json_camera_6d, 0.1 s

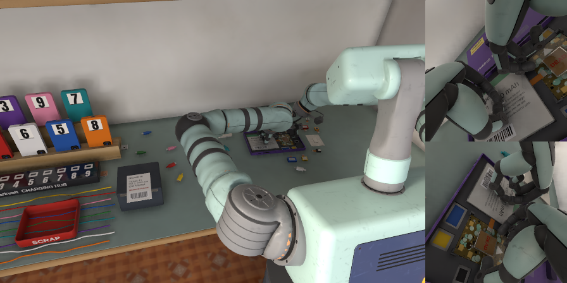R 265 -12 1090, 8 78 62, -99 0 14, 23, tips 13 15 90, 13 64 91, 5 37 62. L 184 0 1072, -1 77 63, 28 61 -74, 0, tips 13 -33 91, 16 -44 92, 6 -37 53. Base. Camera 683, 1 -77 -63
{"right": {"position": [0.265, -0.012, 1.090], "rotation": [-0.109, 0.627, -0.771, -0.991, -0.005, 0.136], "gripper": 0.023, "thumb": [0.013, 0.015, 0.090], "index": [0.013, 0.064, 0.091], "middle": [0.005, 0.037, 0.062]}, "left": {"position": [0.184, 0.000, 1.072], "rotation": [0.961, -0.166, 0.222, 0.277, 0.612, -0.741], "gripper": 0.000, "thumb": [0.013, -0.033, 0.091], "index": [0.016, -0.044, 0.092], "middle": [0.006, -0.037, 0.053]}, "base": [0.000, 0.000, 0.000]}

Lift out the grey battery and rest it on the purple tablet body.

{"right": {"position": [0.266, -0.003, 1.098], "rotation": [-0.109, 0.626, -0.772, -0.988, 0.016, 0.152], "gripper": 0.029, "thumb": [0.013, 0.014, 0.091], "index": [0.011, 0.077, 0.096], "middle": [0.005, 0.037, 0.062]}, "left": {"position": [0.183, -0.003, 1.070], "rotation": [0.961, -0.165, 0.221, 0.276, 0.612, -0.742], "gripper": 0.000, "thumb": [0.020, -0.055, 0.074], "index": [0.022, -0.023, 0.072], "middle": [0.006, -0.037, 0.054]}, "base": [0.000, 0.000, 0.000]}
